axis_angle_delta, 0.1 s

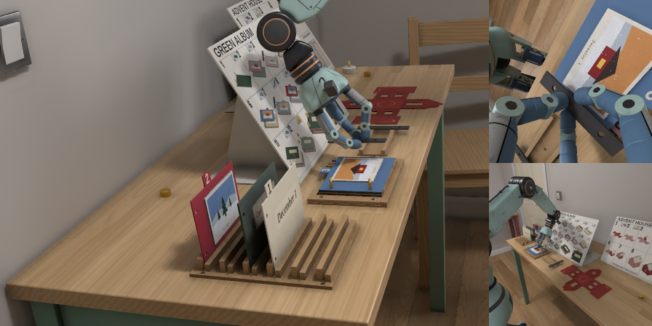R 379 252 64, -57 -1 -82, 82 1 -57, 12, tips 0 -11 143, 15 5 144, -14 5 145. Base. Camera 107 1459 503, 36 -86 -35, -93 -35 -11

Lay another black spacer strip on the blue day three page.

position: 0.5 4.6 -0.2; rotation: 0.86 -0.24 -0.45 0.4; gripper: 0.0; thumb: 0.0 -0.1 0.0; index: -1.0 -0.2 -0.5; middle: 1.0 -0.2 -0.4
